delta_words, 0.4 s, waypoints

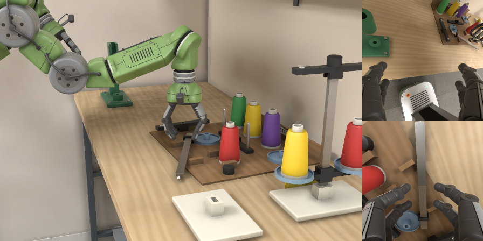R 7 443 1247, 0 100 0, -99 0 12, 42, tips 18 -29 147, 18 29 147, -18 29 147, -18 -29 146. L -371 305 1646, 62 76 -20, 13 -35 -93, 126, tips 18 74 147, 18 -74 147, -18 -74 147, -18 74 147. Base. Camera 516, 0 31 95, 100 1 0

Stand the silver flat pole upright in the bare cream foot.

R right 1 down 52 away 1 tipaway 0 open 1t500500500i500500500m500499500r500501500 L right 0 tipaway 0 B500500500
